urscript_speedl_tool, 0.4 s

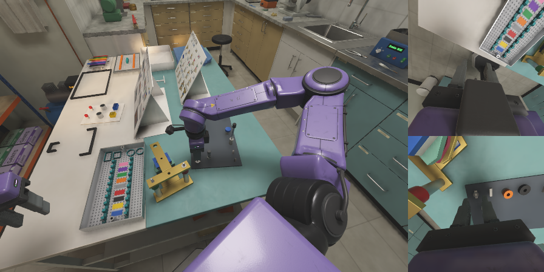R -29 529 370, 0 100 0, -12 0 99, 28. L -402 399 111, 0 100 0, 86 0 51, 42. Base. Head -40 49. Camera 600, 0 75 66, 100 0 0

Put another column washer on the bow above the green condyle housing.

speedl(in_tool([0.000, 0.002, 0.011, 0.01, 0.00, 0.07]), a=5) # right
rq_move(178) # right
speedl(in_tool([0.000, 0.000, 0.000, 0.00, 0.00, 0.00]), a=5) # left
rq_move(142) # left
set_base([0.000, 0.000, 0.000])
set_head([0.00, 0.00])
